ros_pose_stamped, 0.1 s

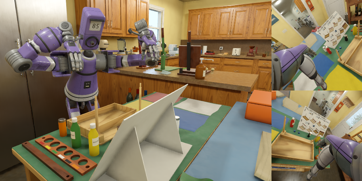R 417 -159 293, 0 0 -100, 100 0 0, 96, tips 15 -12 123, 21 106 124, 4 106 125, -13 107 122. L 502 244 331, 0 0 -100, -100 0 0, 96, tips 15 12 123, 21 -106 124, 4 -106 125, -13 -107 122. Base. Camera 1394 -386 424, -82 50 -26, 52 85 1
right_pose: {position: {x: 0.4166, y: -0.1586, z: 0.2935}, orientation: {x: -0.707, y: -0.707, z: 0.000, w: 0.000}}
right_gripper: {position: 0.0960}
right_thumb: {thumb_x: 0.0149, thumb_y: -0.0120, thumb_z: 0.1231}
right_index: {index_x: 0.0211, index_y: 0.1056, index_z: 0.1242}
right_middle: {middle_x: 0.0039, middle_y: 0.1063, middle_z: 0.1253}
right_ring: {ring_x: -0.0125, ring_y: 0.1067, ring_z: 0.1216}
left_pose: {position: {x: 0.5025, y: 0.2439, z: 0.3315}, orientation: {x: -0.707, y: 0.707, z: 0.000, w: 0.000}}
left_gripper: {position: 0.0960}
left_thumb: {thumb_x: 0.0151, thumb_y: 0.0120, thumb_z: 0.1231}
left_index: {index_x: 0.0211, index_y: -0.1057, index_z: 0.1242}
left_middle: {middle_x: 0.0040, middle_y: -0.1062, middle_z: 0.1253}
left_ring: {ring_x: -0.0125, ring_y: -0.1069, ring_z: 0.1215}
base: {forward: 0.0000, left: 0.0000, turn_left: 0.000}

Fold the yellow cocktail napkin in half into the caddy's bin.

right_pose: {position: {x: 0.4155, y: -0.1591, z: 0.2940}, orientation: {x: -0.707, y: -0.707, z: 0.000, w: 0.000}}
left_pose: {position: {x: 0.5014, y: 0.2434, z: 0.3320}, orientation: {x: -0.707, y: 0.707, z: -0.001, w: 0.001}}
base: {forward: -0.0138, left: -0.0098, turn_left: 0.033}
